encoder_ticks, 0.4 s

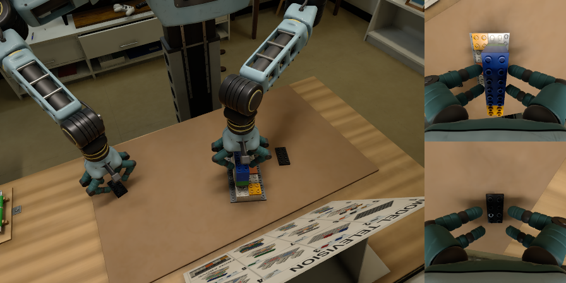R joints 56 82 -89 106 -105 61 -81, 372 -407 34, 0 0 -100, 33 -94 0, 34, tips 19 -25 109, 19 25 109, -19 25 109, -19 -24 109. L joints 77 -10 -97 51 -99 79 -48, 501 -87 101, 3 2 -100, -35 -94 -2, 34, tips 19 25 109, 19 -25 110, -19 -25 110, -19 25 109. Torso joints 740. Base. Camera 879 -294 682, -62 22 -75, 39 92 -5
2689,2980,1037,3256,854,2740,1123,34,19,-25,109,19,25,109,-19,25,109,-19,-24,109,2926,1936,949,2627,921,2942,1505,34,19,25,109,19,-25,110,-19,-25,110,-19,25,109,740,0,0,2048

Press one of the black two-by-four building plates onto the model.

2689,2980,1037,3257,852,2740,1125,34,19,-25,109,19,25,110,-19,24,109,-19,-24,109,2980,2069,972,2825,942,2990,1564,36,19,27,111,19,-26,110,-19,-26,110,-19,27,111,740,0,0,2048
